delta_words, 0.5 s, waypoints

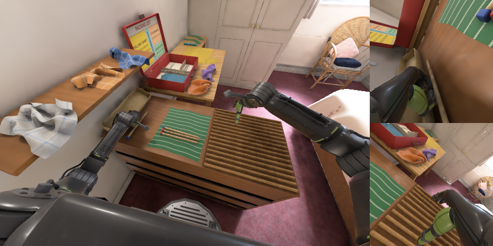R 259 448 439, 0 100 0, 21 0 98, 96, tips 15 -12 123, 21 106 124, 4 106 125, -13 107 122, -28 104 102. L -321 618 515, -41 90 13, -26 3 -97, 0, tips 17 -38 106, 19 -56 108, 7 -43 74, -10 -40 66, -22 -39 59. Base. Head 12 50. Camera 1316, 0 77 64, 100 0 0

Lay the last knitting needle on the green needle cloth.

R right 0 L right 27 down 6 near 9 tipnear 2 cw 1 tipright 3t501500500i500500500m500500500r500500500l500500500 B500500500 E499500
